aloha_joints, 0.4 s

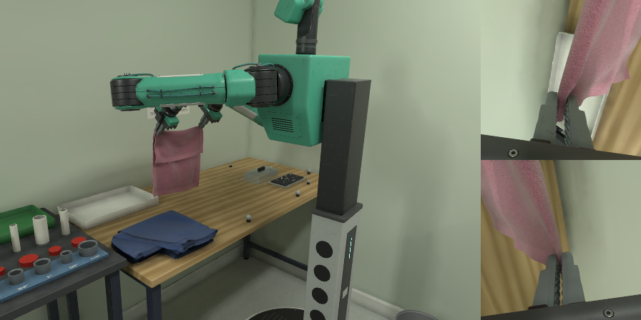R joints 49 20 -53 111 19 -100 -32, 635 -74 372, 64 -1 -77, 77 -3 64, 4. L joints 85 47 -96 116 44 -70 -14, 644 188 378, 64 -3 -77, -77 3 -64, 9. Torso joints 851. Base. Camera -589 1208 702, 58 -76 -27, -79 -61 3
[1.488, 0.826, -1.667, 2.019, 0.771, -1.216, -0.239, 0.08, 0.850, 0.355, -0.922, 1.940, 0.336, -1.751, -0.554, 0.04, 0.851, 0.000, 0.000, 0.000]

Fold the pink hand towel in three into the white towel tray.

[1.488, 0.827, -1.667, 2.021, 0.771, -1.216, -0.238, 0.05, 0.850, 0.356, -0.923, 1.943, 0.332, -1.751, -0.553, 0.01, 0.851, 0.014, 0.118, 0.019]
